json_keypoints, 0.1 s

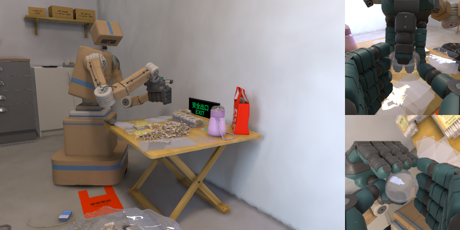R 528 -176 656, 14 73 -67, -6 -67 -74, 52, tips 0 -42 179, 43 36 183, 14 36 184, -14 36 184, -43 36 183. L 534 -142 641, -8 -99 -10, -100 8 0, 49, tips 0 43 180, 43 -32 184, 14 -32 184, -14 -32 184, -43 -32 184. Camera 591 -1979 883, 2 98 -20, 100 -1 1
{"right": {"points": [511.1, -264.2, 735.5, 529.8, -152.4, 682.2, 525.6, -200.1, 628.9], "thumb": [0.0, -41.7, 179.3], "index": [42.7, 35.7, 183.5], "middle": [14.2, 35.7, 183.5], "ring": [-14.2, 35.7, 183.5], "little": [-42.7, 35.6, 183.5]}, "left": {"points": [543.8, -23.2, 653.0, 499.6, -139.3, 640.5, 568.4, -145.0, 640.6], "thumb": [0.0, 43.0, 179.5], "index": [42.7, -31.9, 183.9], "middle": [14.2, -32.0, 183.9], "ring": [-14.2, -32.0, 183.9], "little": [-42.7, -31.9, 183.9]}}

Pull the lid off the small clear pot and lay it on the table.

{"right": {"points": [511.3, -262.3, 734.9, 529.5, -154.7, 677.3, 526.2, -192.7, 634.1], "thumb": [0.0, -36.7, 179.3], "index": [42.7, 33.7, 183.5], "middle": [14.2, 33.7, 183.5], "ring": [-14.2, 33.7, 183.5], "little": [-42.7, 33.6, 183.5]}, "left": {"points": [543.3, -25.6, 653.6, 506.5, -142.4, 642.1, 560.3, -146.9, 642.3], "thumb": [0.0, 23.8, 176.1], "index": [42.7, -22.3, 181.7], "middle": [14.2, -22.3, 181.7], "ring": [-14.2, -22.3, 181.7], "little": [-42.7, -22.2, 181.7]}}
